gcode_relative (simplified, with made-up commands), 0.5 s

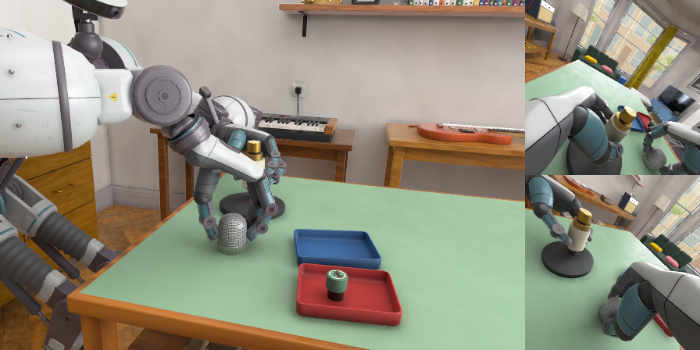R 646 -389 38, 0 1 -100, 89 45 0, 40, tips 21 26 153, 30 85 154, 6 87 155. L 649 -203 80, 15 -88 -44, -99 -17 0, 39, tips 22 -28 153, 30 -87 154, 6 -89 155. Camera 780 -1011 323, -13 95 -29, 99 15 3

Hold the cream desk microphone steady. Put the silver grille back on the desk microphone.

T1 G91 G1 X-0.3 Y-0.4 Z48.9 A-0.1 B0.0 C4.3 S24.9
T2 G91 G1 X0.0 Y-0.1 Z0.0 A0.0 B0.0 C0.0 S24.8
